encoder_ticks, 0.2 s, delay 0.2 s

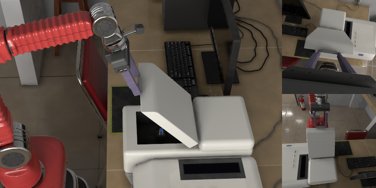R joints -11 -12 96 -4 77 11, 455 67 443, 34 0 -94, 0 -100 0, 73. Camera 422 -1017 1523, 3 69 -72, 100 -4 0
1923,1906,3138,2005,2923,2173,73

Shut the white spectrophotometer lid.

1912,1829,3329,2008,2838,2187,65
